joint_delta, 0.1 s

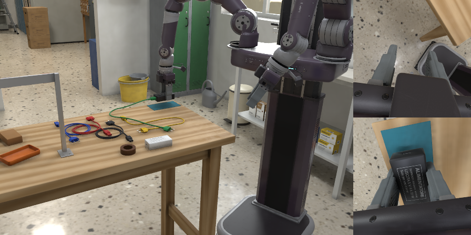R joints 68 44 34 93 -4 9 -43, 187 -515 49, -1 0 -100, 36 93 -1, 44. L joints -6 23 21 115 -99 -25 44, 428 58 217, 20 -44 -88, -91 -41 0, 49. Torso joints 800. Base. Camera 1466 555 595, -73 -57 -37, -62 78 2

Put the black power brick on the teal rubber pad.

R500501500499501498499490 B500500500
